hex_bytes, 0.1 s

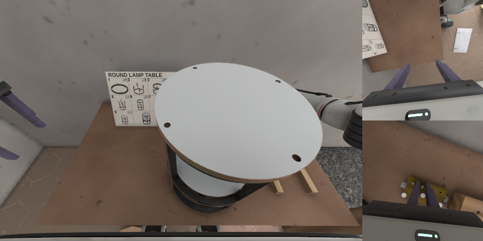R 348 594 501, -5 96 27, 98 0 19, 19. L -421 314 200, 0 100 0, -4 0 -100, 90. Base. Head 0 50. Camera 1245, 0 77 64, 100 0 0

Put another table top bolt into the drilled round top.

800800800800800800FFF8008008008008008004C6800800800800800
